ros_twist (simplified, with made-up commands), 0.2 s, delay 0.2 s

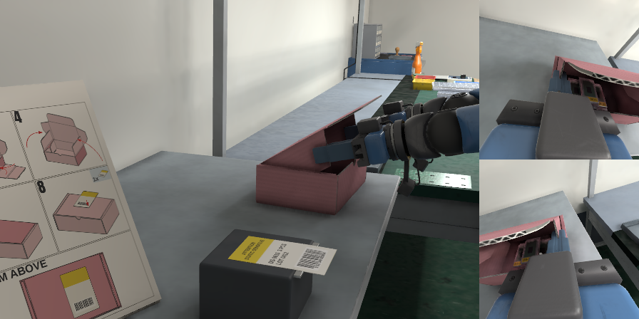R 462 -106 109, 96 -1 -28, -2 -100 -3, 2. L 460 105 108, 96 2 -28, 2 -100 2, 2. Base. Camera 158 1086 358, 41 -87 -25, -90 -43 2

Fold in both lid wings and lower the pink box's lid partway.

right_twist: {linear: {x: 0.000, y: 0.000, z: 0.000}, angular: {x: 0.00, y: 0.00, z: 0.00}}
right_gripper: {position: 0.003}
left_twist: {linear: {x: 0.000, y: -0.003, z: 0.002}, angular: {x: 0.00, y: 0.00, z: 0.00}}
left_gripper: {position: 0.018}
cmd_vel: {linear: {x: 0.000, y: 0.000}, angular: {z: 0.00}}
